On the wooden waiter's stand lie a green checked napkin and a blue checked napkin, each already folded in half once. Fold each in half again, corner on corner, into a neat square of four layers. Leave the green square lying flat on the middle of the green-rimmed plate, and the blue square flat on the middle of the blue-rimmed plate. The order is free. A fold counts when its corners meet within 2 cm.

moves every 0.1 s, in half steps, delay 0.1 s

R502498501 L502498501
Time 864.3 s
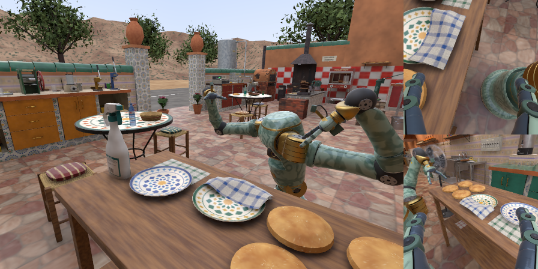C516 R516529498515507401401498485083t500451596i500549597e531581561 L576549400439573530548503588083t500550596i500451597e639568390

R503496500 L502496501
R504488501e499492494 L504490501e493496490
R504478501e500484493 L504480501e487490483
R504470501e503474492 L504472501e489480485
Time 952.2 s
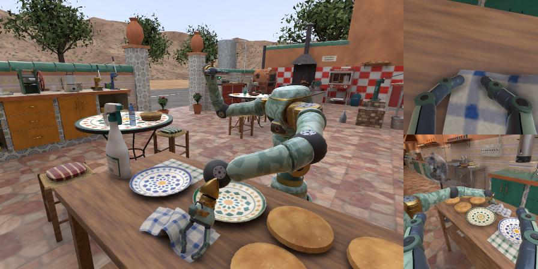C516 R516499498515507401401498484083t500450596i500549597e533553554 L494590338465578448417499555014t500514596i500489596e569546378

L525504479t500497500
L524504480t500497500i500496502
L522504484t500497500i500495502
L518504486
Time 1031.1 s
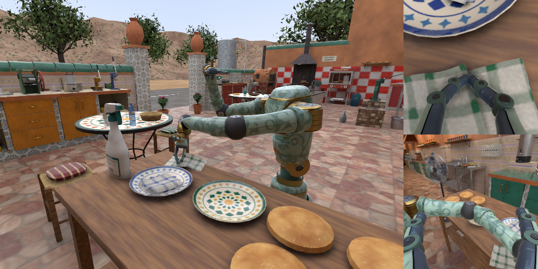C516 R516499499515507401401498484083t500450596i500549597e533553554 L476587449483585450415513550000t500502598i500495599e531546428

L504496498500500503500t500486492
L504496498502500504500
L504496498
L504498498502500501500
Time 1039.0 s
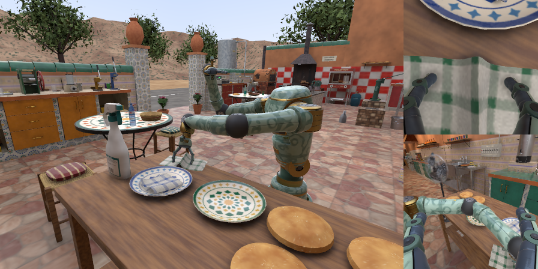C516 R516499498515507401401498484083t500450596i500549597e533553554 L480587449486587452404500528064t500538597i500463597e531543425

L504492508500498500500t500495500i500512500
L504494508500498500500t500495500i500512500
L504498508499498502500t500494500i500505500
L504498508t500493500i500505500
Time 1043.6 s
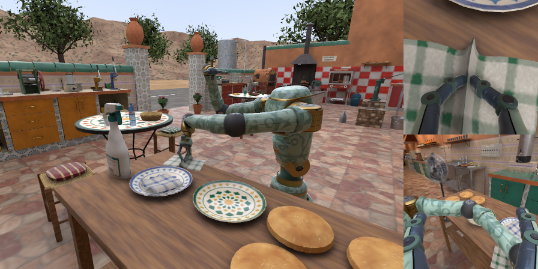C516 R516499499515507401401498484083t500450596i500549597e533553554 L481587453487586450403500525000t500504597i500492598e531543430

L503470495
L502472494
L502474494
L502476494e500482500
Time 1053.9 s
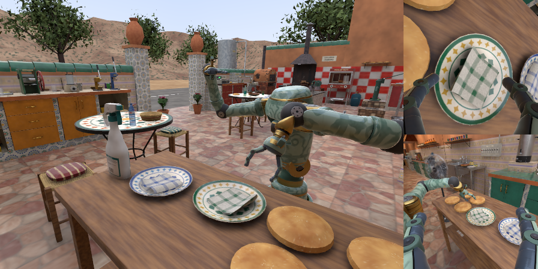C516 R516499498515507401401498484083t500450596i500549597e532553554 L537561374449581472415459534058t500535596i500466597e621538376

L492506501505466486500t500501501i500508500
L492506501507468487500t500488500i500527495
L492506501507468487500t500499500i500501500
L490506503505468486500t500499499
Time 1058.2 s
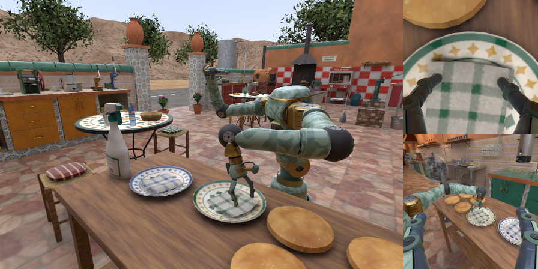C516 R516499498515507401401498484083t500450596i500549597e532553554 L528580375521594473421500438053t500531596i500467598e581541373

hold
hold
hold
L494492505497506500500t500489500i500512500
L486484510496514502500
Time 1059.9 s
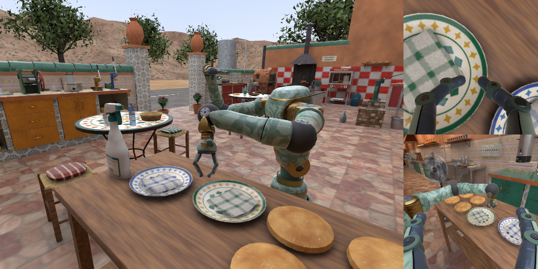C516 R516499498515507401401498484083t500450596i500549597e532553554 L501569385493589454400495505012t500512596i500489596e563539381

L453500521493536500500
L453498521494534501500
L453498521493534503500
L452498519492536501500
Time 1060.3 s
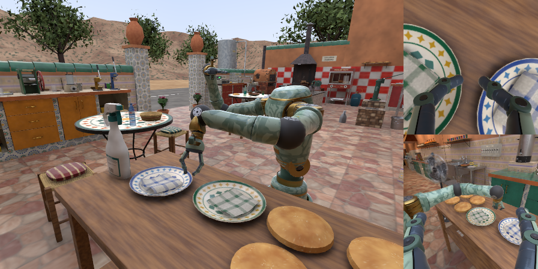C516 R516499498515507401401498484083t500450596i500549597e533553554 L490569389480586453405495532014t500513596i500488597e557538385

L452500519492536501500
L452502519493536503500
L448512522494534501500
L445524522493532500500
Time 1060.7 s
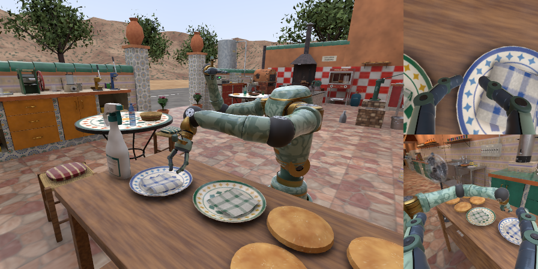C516 R516499498515507401401498484083t500450596i500549597e533553554 L478569393466583456417497556014t500513596i500488597e552538389

L449526520494530501500
L458522517496524502500
L471518513496518502500
L481510509497512500500
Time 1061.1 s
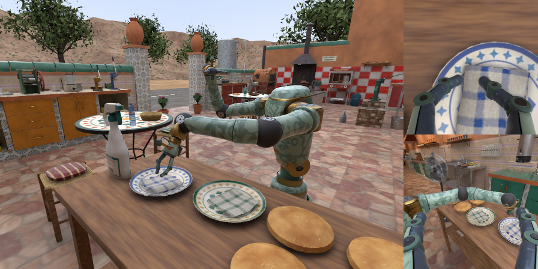C516 R516499498515507401401498484083t500450596i500549597e533553554 L467575397457581461432499573014t500513596i500488597e546541395

L492504504
hold
hold
hold
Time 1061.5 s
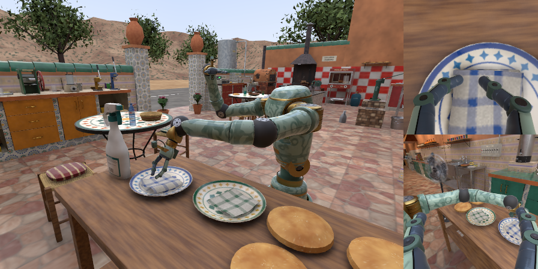C516 R516499498515507401401498484083t500450596i500549597e533553554 L464576399455581462436500576014t500513596i500488597e544541397

hold
hold
L506498499
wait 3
L501512498
L500528497
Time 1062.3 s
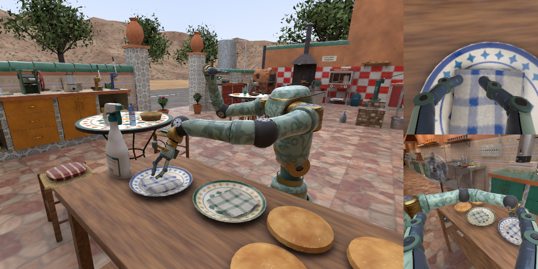C516 R516499498515507401401498484083t500450596i500549597e533553554 L464576398455581462435500576014t500513596i500488597e545541397

L500532497
L501528498
L500524500
L500520500
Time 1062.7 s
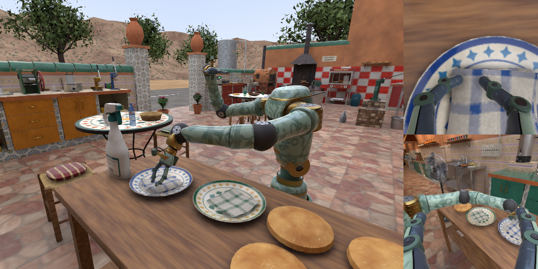C516 R516499498515507401401498484083t500450596i500549597e533553554 L464583398455581462436500576014t500513596i500488597e544544398

L499518502
L500516503
L499510504
L498506506
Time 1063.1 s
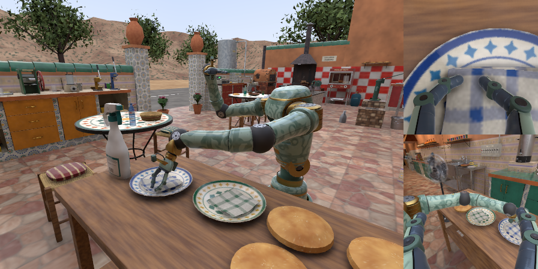C516 R516499498515507401401498484083t500450596i500549597e533553554 L463587398455581462435500576013t500513596i500489596e544546399

L498506503
L498504503
L498500503i500497502
L495494507t500499500i500496502
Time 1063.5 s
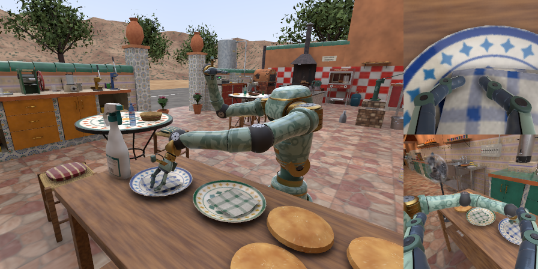C516 R516499498515507401401498484083t500450596i500549597e533553554 L462588399455581462435500576012t500513596i500490595e543547400

L492492514i500496502
L488492521
L487492525
L486496527i500501500
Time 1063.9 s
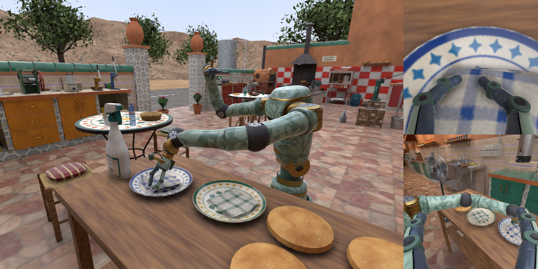C516 R516499498515507401401498484083t500450596i500549597e533553554 L460587402455581462435500576015t500512596i500486597e541546403

L485500524i500502499
L488502521
L491504516
L495504511
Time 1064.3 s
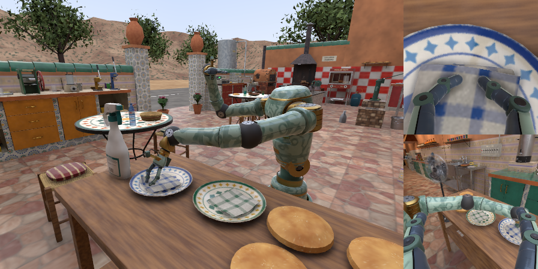C516 R516499498515507401401498484083t500450596i500549597e533553554 L456587407455581462435500576014t500512596i500487597e537546409

L497504508t500501500
L499502504
L499502504
L500500503t500503501
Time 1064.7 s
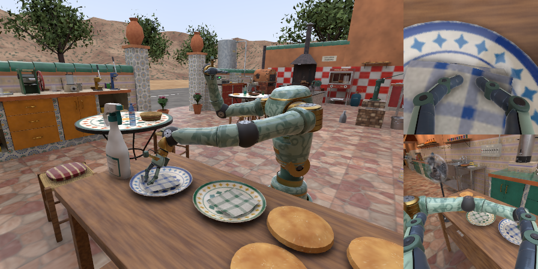C516 R516499498515507401401498484083t500450596i500549597e533553554 L454588409455581462435500576012t500511596i500488597e536547413

L500496503t500503501
L502490501t500504501
L504482501t500504501
L507474500t500501500
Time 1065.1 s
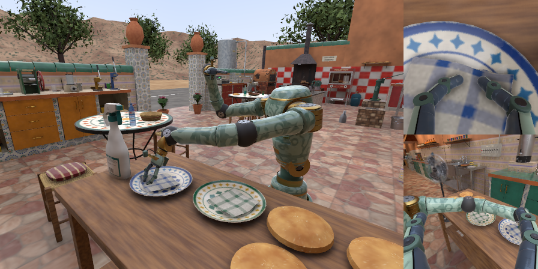C516 R516499498515507401401498484083t500450596i500549597e533553554 L453587409455581462435500576014t500513596i500488597e535547414

L513466499t500499500
L517460497
L520458497
L521460495t500499500
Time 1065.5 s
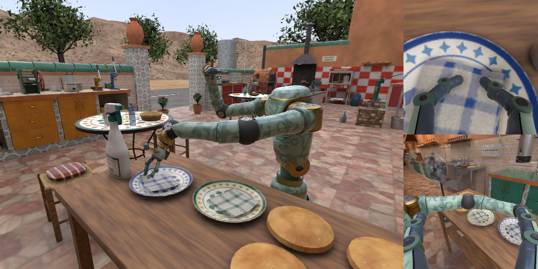C516 R516499498515507401401498484083t500450596i500549597e533553554 L455581409455581462436500576015t500513596i500488597e536543410

L515474496
hold
hold
hold
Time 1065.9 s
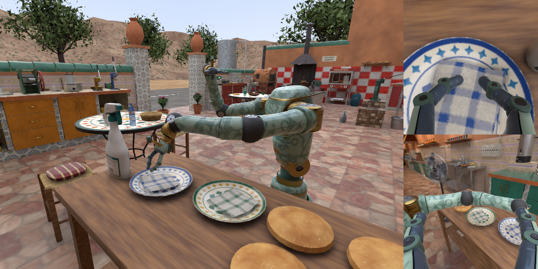C516 R516499498515507401401498484083t500450596i500549597e533553554 L458576409455581462435500576014t500513596i500488597e538541407

L492510504
L480520508
L477526511
L482528512
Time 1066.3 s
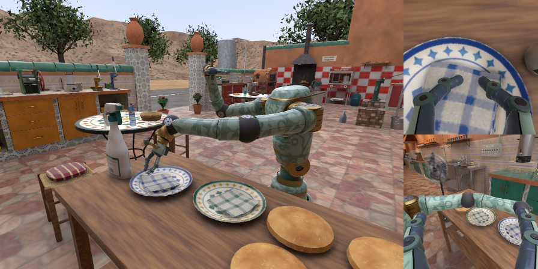C516 R516499498515507401401498484083t500450596i500549597e533553554 L454579410455581462435500576014t500512596i500488597e536542411

L490526507
L495522504
L499518502
L500516503
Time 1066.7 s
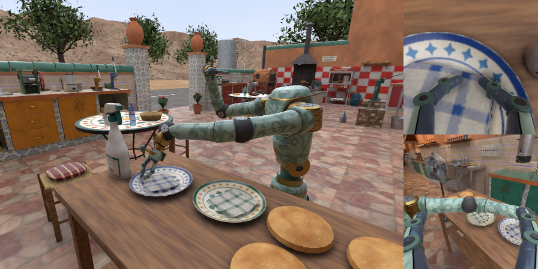C516 R516499498515507401401498484083t500450596i500549597e533553554 L451584411455581462435500576014t500512596i500488597e534545418

L500512500
L501508498
L504504501
L506504499t500502501
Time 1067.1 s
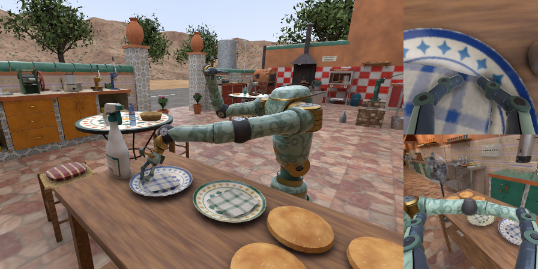C516 R516499498515507401401498484083t500450596i500549597e533553554 L450587411455581462436500576012t500511596i500488597e533546421

hold
Lt500504501
L506498499t500505502
L506494499
L506484502t500506502
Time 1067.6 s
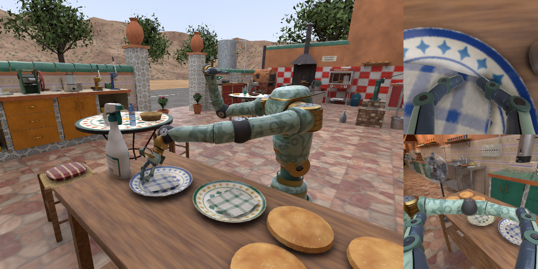C516 R516499498515507401401498484083t500450596i500549597e533553554 L450587411455581462436500576012t500511596i500488597e533546421

L508476503
L509466504t500501500
L513460507t500498499
L520456514
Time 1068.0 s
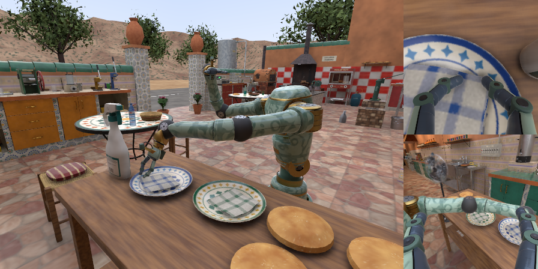C516 R516499498515507401401498484083t500450596i500549597e533553554 L451581412455581462435500576016t500515597i500488597e533544419

L522456518
L516472512t500499500
hold
hold
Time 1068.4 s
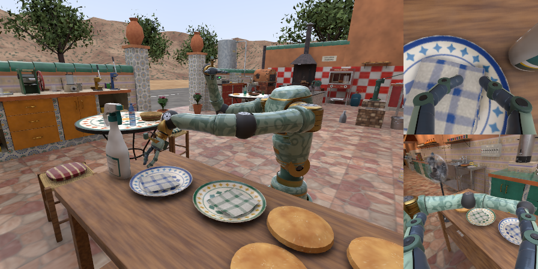C516 R516499498515507401401498484083t500450596i500549597e533553554 L453574415455581462436500576014t500513596i500488597e534540415

hold
L511488513499506502500t500512500i500488500
L519476528499512502500t500524500i500476500
L524468542499518502500t500532500i500465500
L524462552499522502500t500527500
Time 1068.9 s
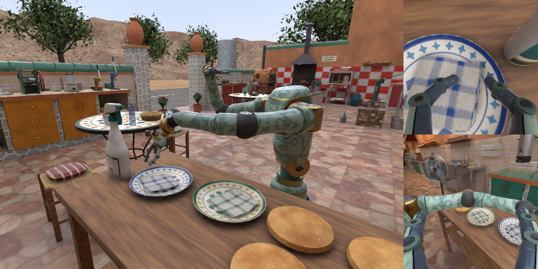C516 R516499498515507401401498484083t500450596i500549597e533553554 L455572418453580463439500579033t500523597i500479597e535539412

L517462562499524502500t500516499
L509468566499524502500
L503470568500524503500
L498474568502522501500i500499500
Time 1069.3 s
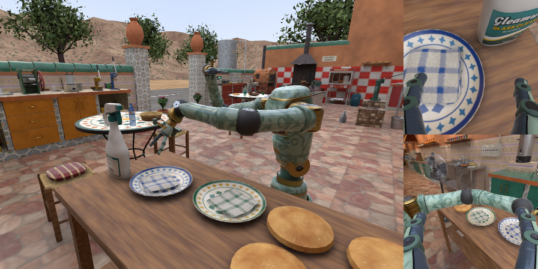C516 R516499498515507401401498484083t500450596i500549597e533553554 L458565431446579471454501589083t500550597i500452597e536536411

L497478562500520500500i500499500
L496480554499518502500
L499484539499512502500
L500490524499508502500
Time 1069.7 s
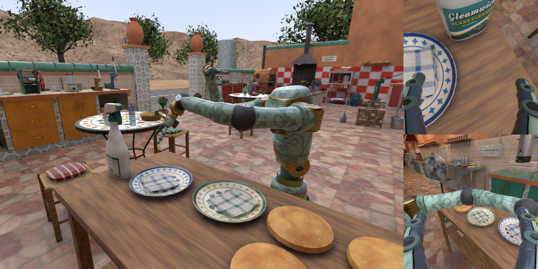C516 R516499498515507401401498484083t500450596i500549597e533553554 L457560445442579480468500595083t500550596i500451597e534534417

L502494511
hold
hold
hold
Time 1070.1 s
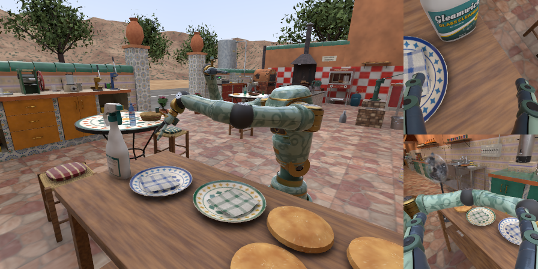C516 R516499498515507401401498484083t500450596i500549597e533553554 L456559448441578482471501596083t500550596i500451597e533533419

hold
hold
hold
L504500498
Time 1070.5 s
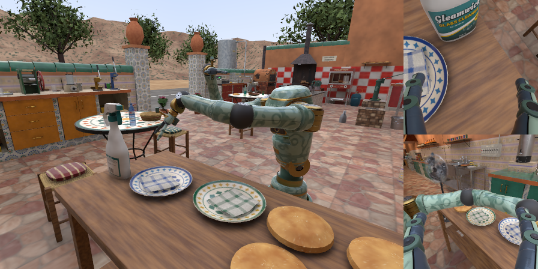C516 R516499498515507401401498484083t500450596i500549597e533553554 L456559448441578482471501596083t500550596i500451597e533533419

hold
hold
hold
hold
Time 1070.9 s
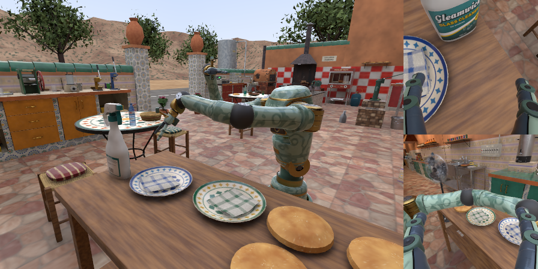C516 R516499498515507401401498484083t500450596i500549597e533553554 L456559448441578482471501596083t500550596i500451597e533533419

hold
hold
hold
hold
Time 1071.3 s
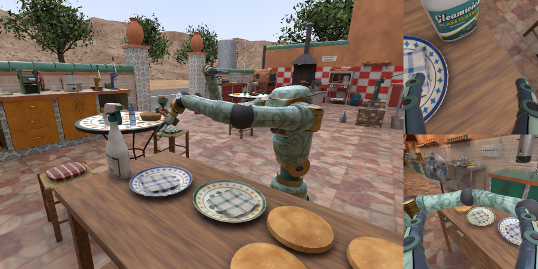C516 R516499498515507401401498484083t500450596i500549597e533553554 L456559448441578482471501596083t500550596i500451597e533533419

hold
hold
hold
hold
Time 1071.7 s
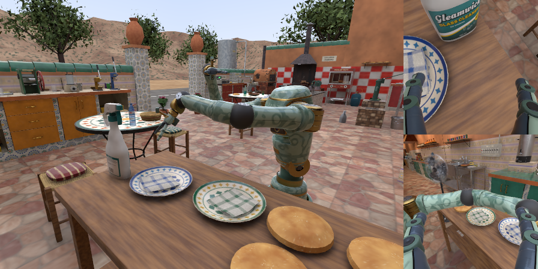C516 R516499498515507401401498484083t500450596i500549597e533553554 L456559448441578482471501596083t500550596i500451597e533533419

hold
hold
hold
hold
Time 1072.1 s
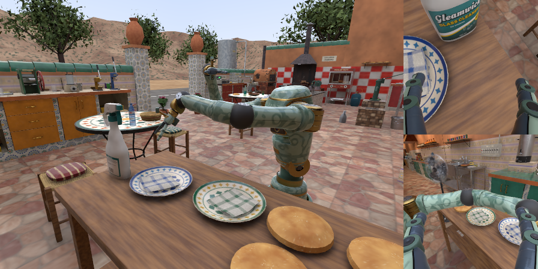C516 R516499498515507401401498484083t500450596i500549597e533553554 L456559448441578482471501596083t500550596i500451597e533533419

done
